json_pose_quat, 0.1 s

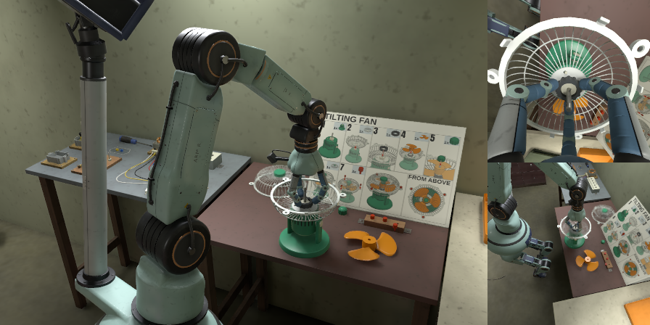R 383 -49 150, 0 1 -100, 100 -8 0, 38, tips 0 -27 146, 23 13 146, -23 14 146. Base. Camera -505 -633 797, 66 60 -45, 65 -76 -5
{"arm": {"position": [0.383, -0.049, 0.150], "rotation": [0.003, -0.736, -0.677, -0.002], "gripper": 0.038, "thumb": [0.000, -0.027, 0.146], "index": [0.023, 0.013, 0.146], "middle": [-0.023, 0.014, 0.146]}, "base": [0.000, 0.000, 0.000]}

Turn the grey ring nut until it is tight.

{"arm": {"position": [0.383, -0.050, 0.150], "rotation": [0.002, -0.874, -0.486, -0.003], "gripper": 0.023, "thumb": [0.000, -0.023, 0.145], "index": [0.018, 0.011, 0.144], "middle": [-0.018, 0.009, 0.144]}}
